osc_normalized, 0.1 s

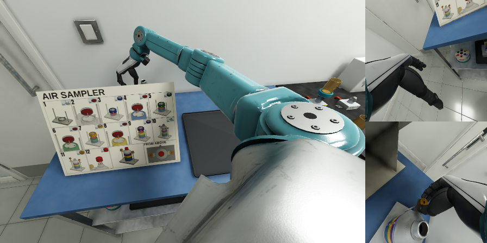R 655 -373 1002, -1 0 -100, 76 65 0, 21, tips 15 28 125, 21 64 126, 4 65 126. L 364 196 892, -6 0 -100, -100 0 6, 96, tips 15 12 123, 21 -106 124, 4 -106 125. Base. Head -53 46. Camera 118 -64 1361, 42 -55 -72, -80 -61 0

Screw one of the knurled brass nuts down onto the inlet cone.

[0.002, 0.001, -0.002, -0.001, 0.001, -0.195, 0.88, 0.002, 0.011, -0.005, 0.000, 0.000, 0.000, 0.000, 0.008, -0.002, 0.000, 0.000, 0.000, 0.000, 0.000, 0.000, -1.00, 0.000, 0.000, 0.000, 0.000, 0.000, 0.000, 0.000, 0.000, 0.000, 0.000, 0.000, 0.000, 0.000, 0.000]
